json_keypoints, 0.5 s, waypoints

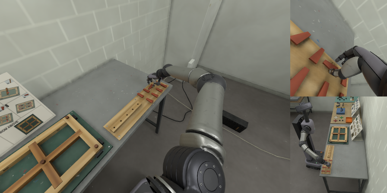R 525 -506 35, 8 1 -100, 99 9 8, 15, tips 13 20 105, 13 58 106, 6 37 62, -8 34 55. Base. Head -43 48. Camera 108 -57 588, 49 -46 -74, -68 -73 0
{"arm": {"points": [515.3, -507.2, 154.7, 507.7, -507.8, 33.7, 542.0, -504.7, 36.5], "thumb": [12.6, 20.1, 104.6], "index": [12.9, 58.0, 105.6], "middle": [5.5, 36.7, 62.4], "ring": [-8.4, 33.7, 55.3]}, "base": [0.0, 0.0, 0.000], "head": [-0.754, 0.839]}

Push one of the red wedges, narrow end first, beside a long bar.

{"arm": {"points": [515.9, -509.2, 136.2, 506.9, -509.6, 15.2, 541.4, -506.5, 17.7], "thumb": [12.8, 20.1, 104.9], "index": [12.8, 58.9, 105.8], "middle": [5.5, 36.6, 62.5], "ring": [-8.2, 34.0, 55.4]}, "base": [0.0, 0.0, -0.001]}
